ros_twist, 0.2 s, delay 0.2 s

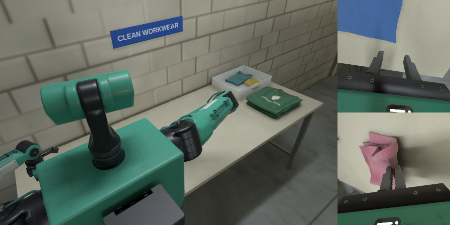R 439 -306 46, 0 53 -85, -3 -85 -53, 7. L 542 216 184, -1 0 -100, -100 0 1, 46. Base. Camera -358 76 1025, 69 -44 -58, -57 -82 -5

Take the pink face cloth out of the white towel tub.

right_twist: {linear: {x: 0.000, y: -0.005, z: -0.005}, angular: {x: 0.00, y: 0.00, z: 0.00}}
right_gripper: {position: 0.005}
left_twist: {linear: {x: 0.000, y: 0.000, z: 0.000}, angular: {x: 0.00, y: 0.00, z: 0.00}}
left_gripper: {position: 0.046}
cmd_vel: {linear: {x: 0.000, y: 0.000}, angular: {z: 0.00}}
